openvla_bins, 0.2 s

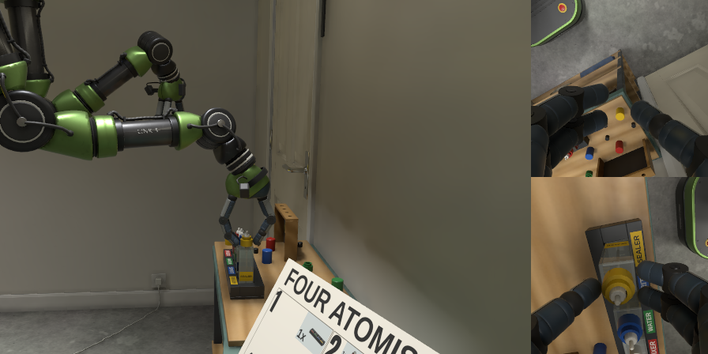R -40 126 1031, -3 99 16, -100 -3 -5, 27, tips 0 -23 145, 12 22 146, -12 21 147. L -264 -129 1404, -2 99 17, 44 -14 89, 17, tips 0 18 145, 12 -17 147, -12 -16 146. Base. Camera 1251, 3 -99 -16

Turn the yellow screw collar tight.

128 128 128 129 121 125 55 128 128 128 128 128 128 128 128 128 128 128 128 128 128 128 35 128 128 128 128 128 128 128 128 128 128 128 128
